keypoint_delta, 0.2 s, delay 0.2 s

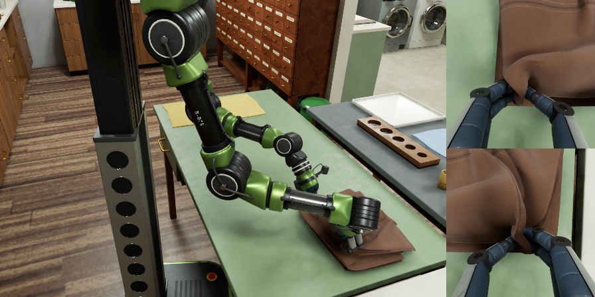R 369 825 816, 25 95 20, 43 8 -90, 0, tips 0 -8 143, 12 8 145, -12 9 145. L 304 827 985, 32 95 3, 34 -8 -94, 0, tips 0 8 142, 12 -8 145, -12 -8 145. Base. Camera 1687, 0 52 85, 100 0 0

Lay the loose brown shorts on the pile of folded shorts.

R496503498499499500499499500t500515492i500487494m500487494 L496502499500500500500500500t500485492i500513495m500512495 B500500500
